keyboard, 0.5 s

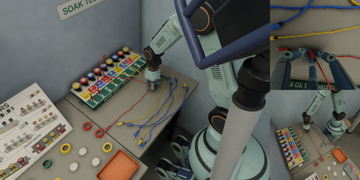R 80 766 680, 2 100 2, -89 2 -45, 15, tips 0 -29 148, 5 3 147, -10 -4 146. Base. Camera 781, -2 76 65, 100 3 0

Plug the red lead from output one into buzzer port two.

> a1 r2 s2 i5 l11 z8 thumb 0 7 -2 index 11 5 0 middle 1 22 -2
